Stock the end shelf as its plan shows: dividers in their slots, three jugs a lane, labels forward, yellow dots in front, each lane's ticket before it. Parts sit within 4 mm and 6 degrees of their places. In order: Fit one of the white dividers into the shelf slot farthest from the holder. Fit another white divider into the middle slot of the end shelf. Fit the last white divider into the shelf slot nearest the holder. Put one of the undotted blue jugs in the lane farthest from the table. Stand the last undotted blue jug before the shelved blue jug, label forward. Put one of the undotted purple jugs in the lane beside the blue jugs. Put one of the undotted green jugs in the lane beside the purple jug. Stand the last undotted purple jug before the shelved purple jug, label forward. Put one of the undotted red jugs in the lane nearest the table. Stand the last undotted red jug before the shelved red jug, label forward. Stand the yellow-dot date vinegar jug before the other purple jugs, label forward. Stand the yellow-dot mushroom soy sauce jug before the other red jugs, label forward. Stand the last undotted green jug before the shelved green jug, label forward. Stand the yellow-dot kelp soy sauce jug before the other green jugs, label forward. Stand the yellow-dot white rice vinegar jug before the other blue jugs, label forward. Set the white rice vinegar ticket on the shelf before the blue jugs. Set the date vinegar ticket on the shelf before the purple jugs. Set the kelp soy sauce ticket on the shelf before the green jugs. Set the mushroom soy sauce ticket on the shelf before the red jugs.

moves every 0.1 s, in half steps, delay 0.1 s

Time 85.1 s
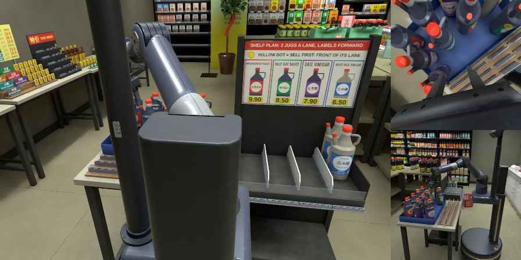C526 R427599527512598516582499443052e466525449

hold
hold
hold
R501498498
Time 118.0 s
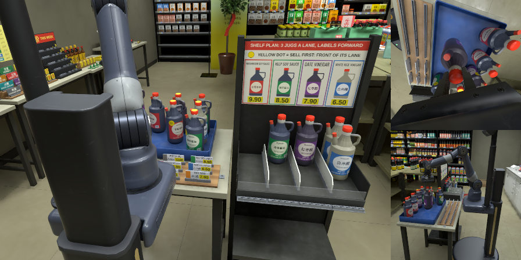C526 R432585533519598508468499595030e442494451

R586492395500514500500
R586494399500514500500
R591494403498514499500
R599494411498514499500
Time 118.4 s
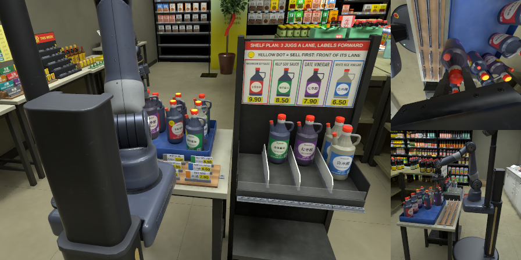C526 R451585511520598506477499597030e449488431

R606494422500514500500
R613494429500514500500
R618494443498514499500
R622496455498514499500
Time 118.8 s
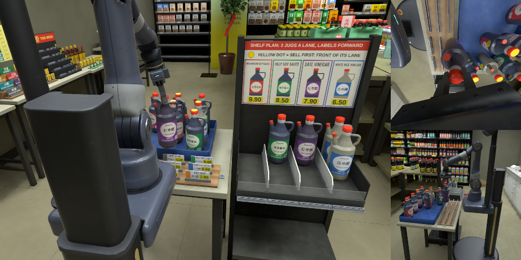C526 R475585494520598503488499599030e451487419

R626496466501516498500
R629496475501516498500
R631496479498514499500
R633496480498514499500
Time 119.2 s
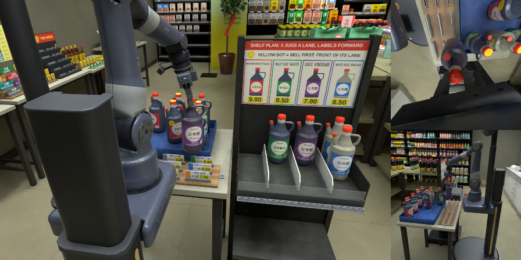C526 R502586487521598501499499600030e454487423

R631496479500516500500
R632496478500516500500
R634496479500514497500
R633496480500514497500
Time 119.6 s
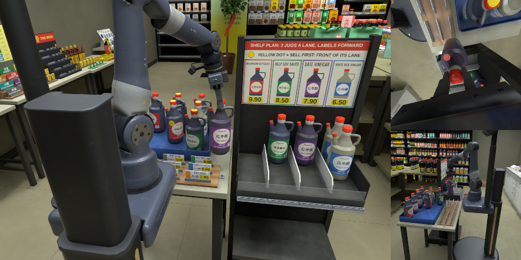C526 R530587482521598498510500599030e466489432

R633498480500514500500
R631498479500512500500
R634496479501512498500
R634496479501512498500
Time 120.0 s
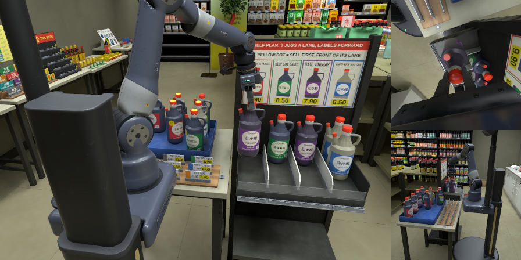C526 R559587477520598496520500598030e484496438

R631498479501512498500
R634498479500512497500
R630496478500510497500
R623496481501510498500
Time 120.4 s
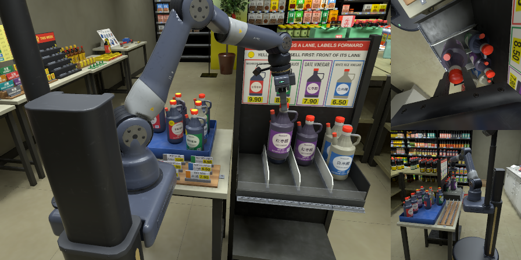C526 R591588471520598494530500595030e504508442

R609496483501508498500
R585496485500506497500
R563496489500504497500
R537494493
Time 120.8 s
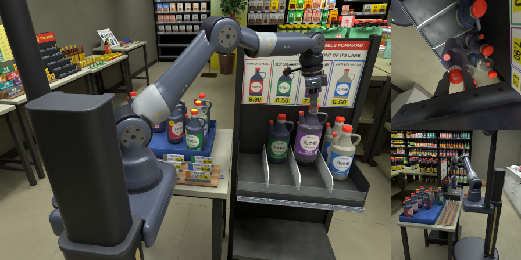C526 R609588468519598493534500594030e520524443

R514492498
hold
hold
R498494499
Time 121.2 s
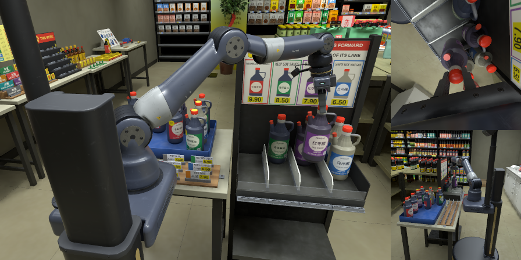C526 R613588468520598493535500594030e521526443

R498494499
hold
hold
hold
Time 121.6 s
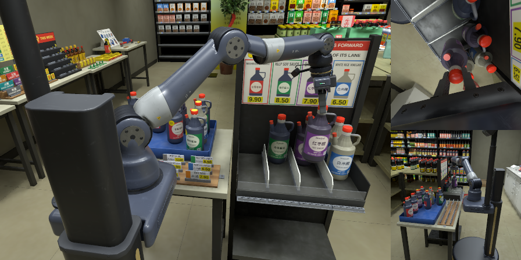C526 R613589468520598493535500594030e522527443

hold
R496492499
R493492500
R490494500
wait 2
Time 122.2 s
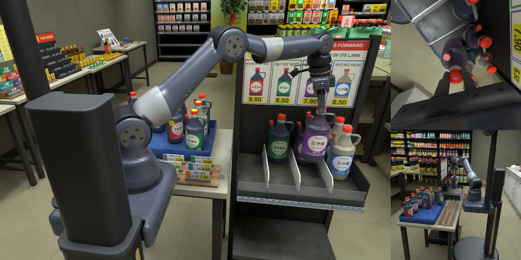C526 R612589468520598493535500594030e521526443

R498492499
R497494500501500498500
R497510508
R497530515
R495542516
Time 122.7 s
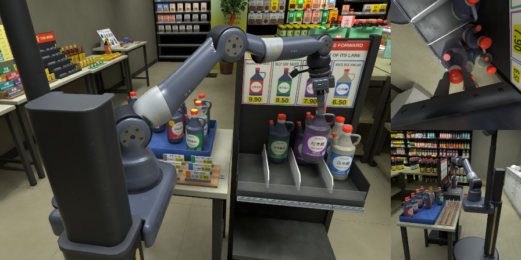C526 R612591469520598494535499594030e521526444

R496542512
R496542505
R497542500
R496534499
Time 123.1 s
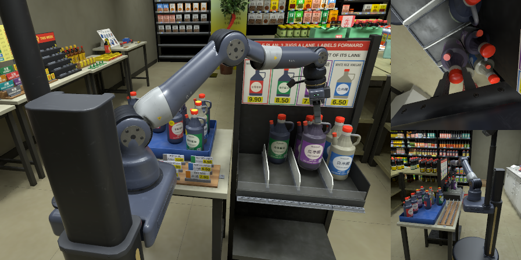C526 R612602472520598494535499594030e523529445

R496528499
R496518499
R498510499
R498502499
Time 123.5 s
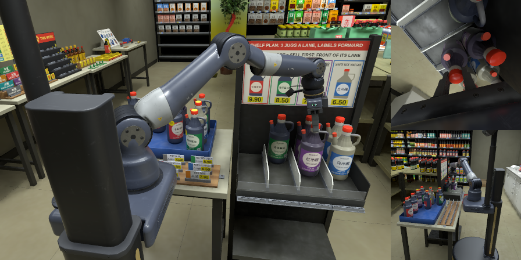C526 R612609472520598494535499594030e524531446

hold
hold
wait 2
R497498498501500498522
hold
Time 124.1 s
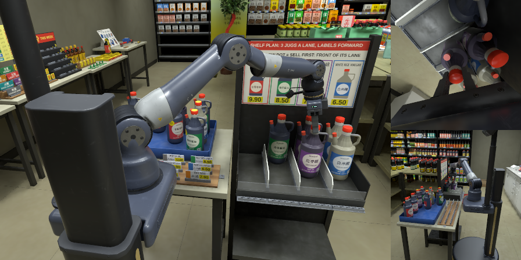C526 R612610472520598494535499594031e524531446

hold
hold
hold
hold
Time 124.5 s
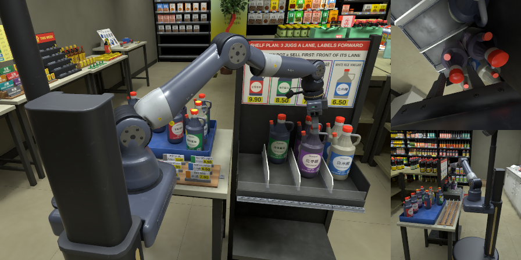C526 R612610472521598494535498594052e524531446

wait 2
R494482501
R488454503
R461438506502506501500
R418446507502518504500
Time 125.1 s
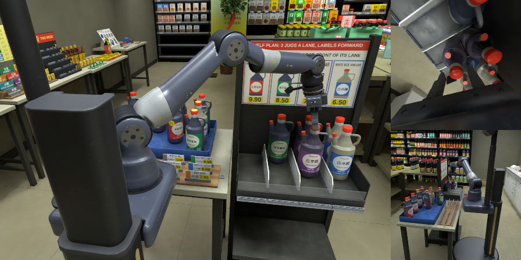C526 R608603473520598494536498593052e520526445

R384464510502530507500
R370482509504536508500
R366496511506542509500
R362500516506546509500
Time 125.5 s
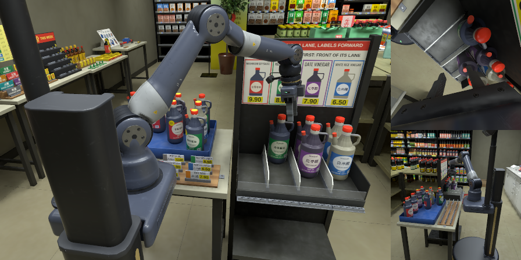C526 R582598475513599493559498581052e504509444

R365500526506548509500
R369500538509550509500
R372500550510552510500
R378500562511554508500
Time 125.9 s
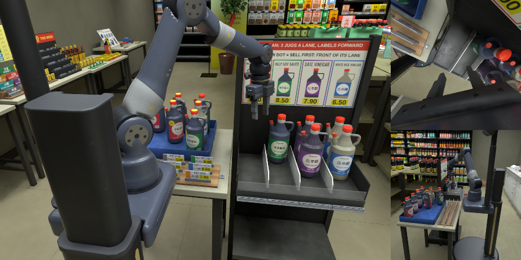C526 R554598483505600495585498553052e489500444

R385500572512554507500
R392500580512554507500
R395500590514556505500
R402500594513556502500
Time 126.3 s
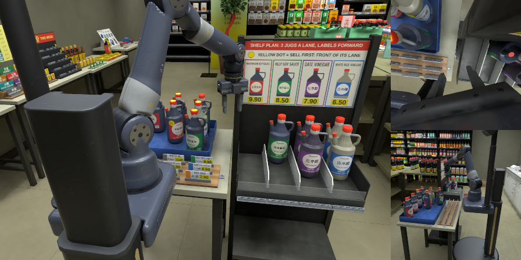C526 R527598502501600504599498510052e478496446

R402500594513554502500
R402500594513552502500
R403500595513550499500
R403500595511548498500
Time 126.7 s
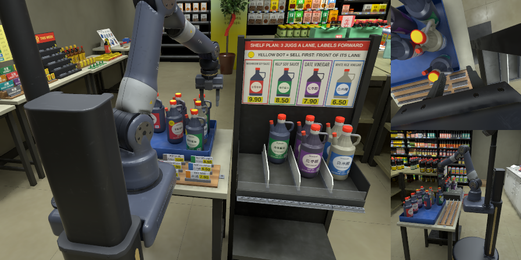C526 R509598520504599511597499476052e470496451

R403500595511544498500
R405500594511540498500
R403500593510534497500
R404500591507526498500
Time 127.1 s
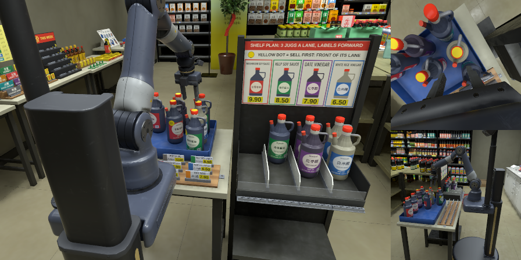C526 R488598540510598515586499448052e463498460

R404500591504516498500
R402500590
R402500590
R405498587
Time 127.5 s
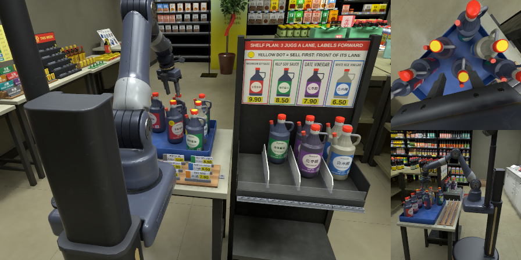C526 R467598560513598515582499442052e454506474

R410500583
R420500573
R435500559
R452498542
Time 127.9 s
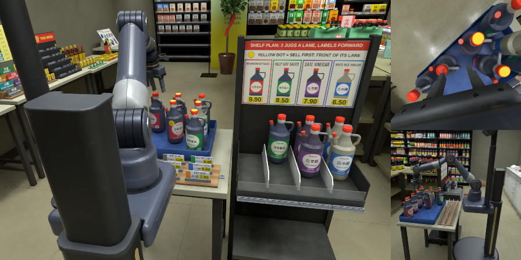C526 R449599576512598515582499442052e447518486

R472498524
R489498509
R500498500502500501500
hold
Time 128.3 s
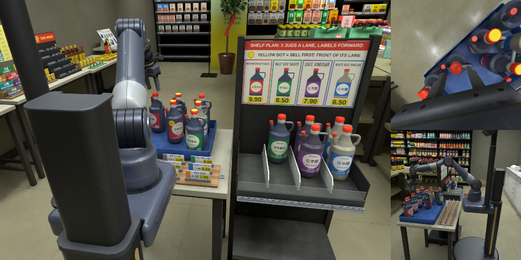C526 R445599580512598516582499442052e445521489

hold
hold
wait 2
R507498498
hold
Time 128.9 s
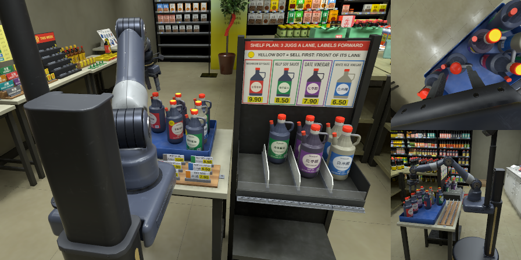C526 R445599580512598516582499442052e445521489

hold
hold
R504518501
R506540505502500501500
R508548506
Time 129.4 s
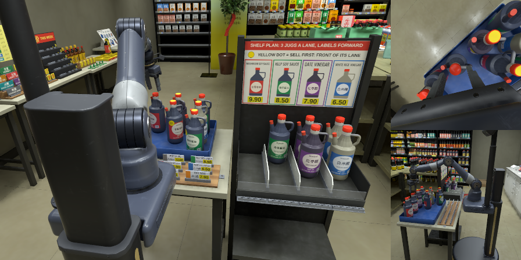C526 R446602580512598516582500442052e446522490

R506538505
R504522501
hold
R501498498
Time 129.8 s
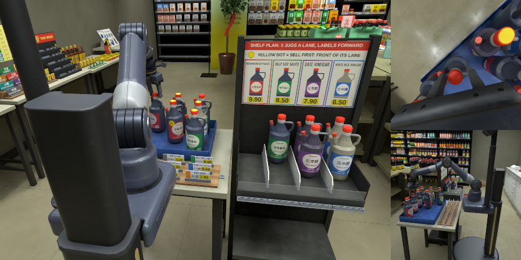C526 R447609582511598516582500442052e446525492

hold
hold
hold
R502498497500500500460
R502498497500500500460
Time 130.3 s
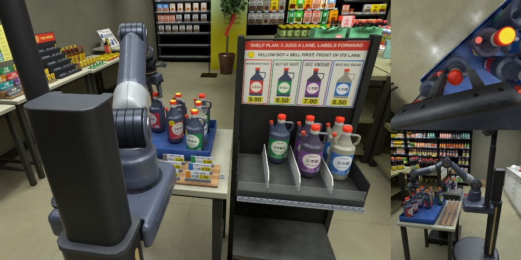C526 R447609582511598516582500442049e446525492

R501498498500500500460
R501498498502500501460
hold
hold
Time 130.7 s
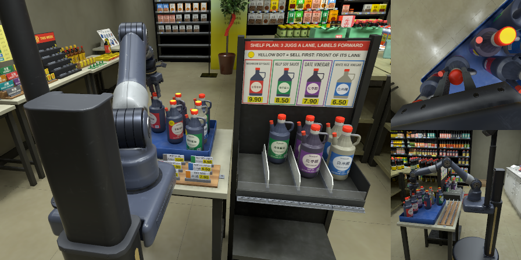C526 R447609582511598517582501442029e446524491

R502482497
R502454497
R501414498
R499378494503498500500
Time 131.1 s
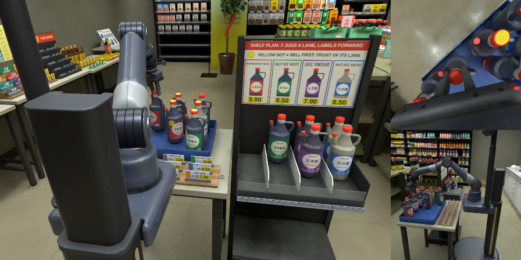C526 R447601581511598516582500442029e446522490

R499386467503496500500
R500426421503494500500
R500466384500492500500
R501482370497490500500
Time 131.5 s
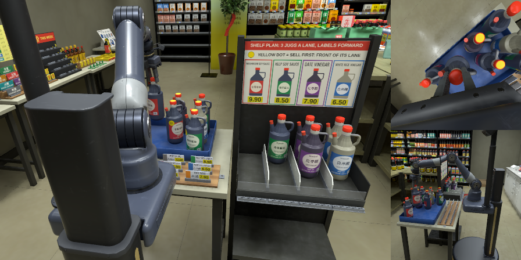C526 R447585567511598518584501446029e447507474

R501490370497488500500
R503494371497488500500
R501492370498488499500
R501492372500486500500
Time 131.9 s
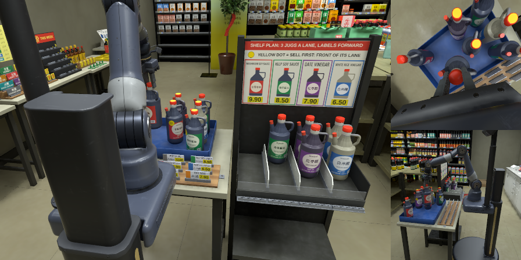C526 R447585539509598518589500454029e448493451

R506492373499486502500
R516492373497488500500
R534492379498486499500
R555492387500486500500
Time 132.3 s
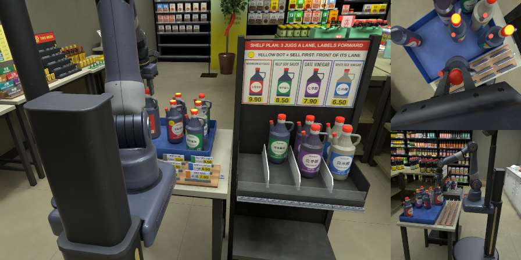C526 R450585512507598519593500464029e450487427

R577492405500486500500
R597492425498486499500
R612492445501484498500
R620492461501484498500
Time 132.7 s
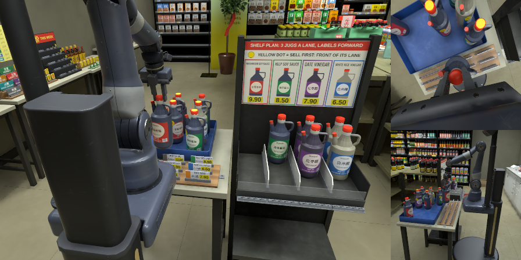C526 R470585495504598520597501475029e449487411

R625492475498486499500
R630494478498486499500
R630494481501486498500
R630492478501486498500
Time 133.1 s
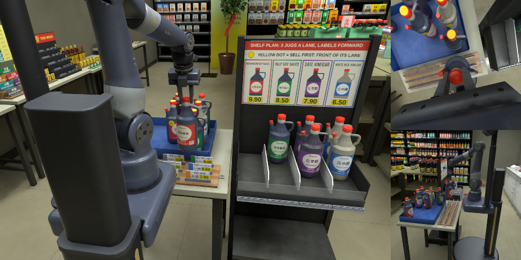C526 R496585489503598521599500486029e450487418

R630492478500486500500
R630494481500488500500
R631496489500488500500
R630496498500488497500
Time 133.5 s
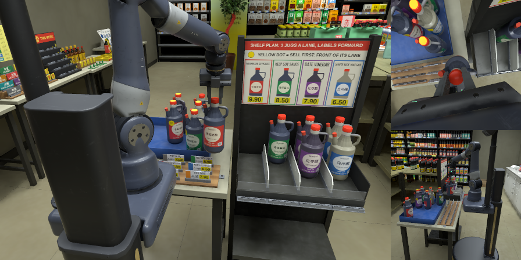C526 R527585485500598520600501497029e464489428

R628498511501488498500
R626502527501488498500
R613504542500490500500
R592504550501494498500
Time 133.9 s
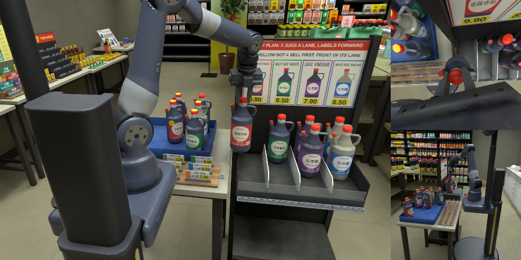C526 R550586490499598520600500505029e484496438

R566502548501496498500
R545500540501496498500
R524498528
R509494511
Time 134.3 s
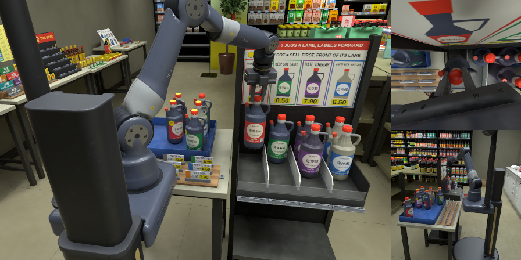C526 R561588499499598521600500508029e494503445

R500492500
hold
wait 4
R496492499
hold
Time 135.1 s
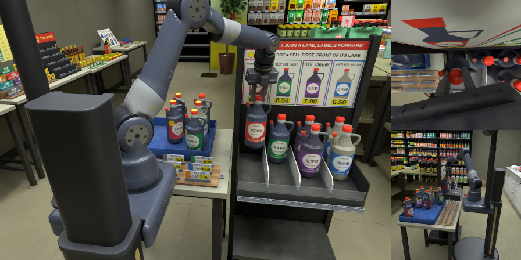C526 R561588499499598521600500508029e494503445

hold
hold
R496512512502498501500
R495530524502496501500
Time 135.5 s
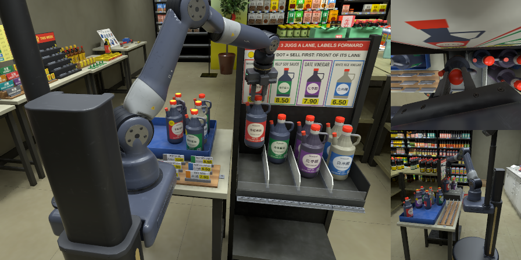C526 R561591502498598521600500509029e495503446

R495542524
R497542515
R497544508499498502500
R496544502
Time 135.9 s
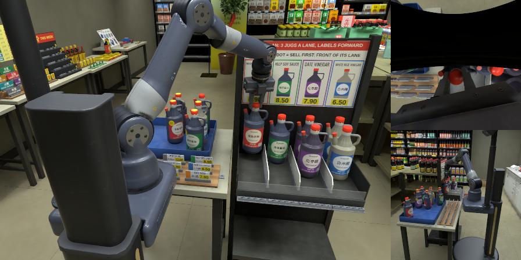C526 R561601505498598521599500510029e498507450

R498538499
R498530499
R500520497
R498512496
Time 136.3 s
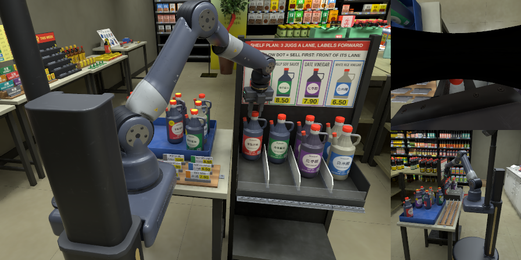C526 R561609505497598521599501510029e501510452

R498504496
R497498498
hold
hold
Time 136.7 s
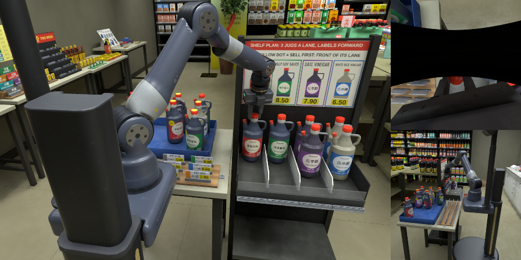C526 R561610505497598521599500510029e501510452

hold
R498502499500500500523
hold
hold
hold
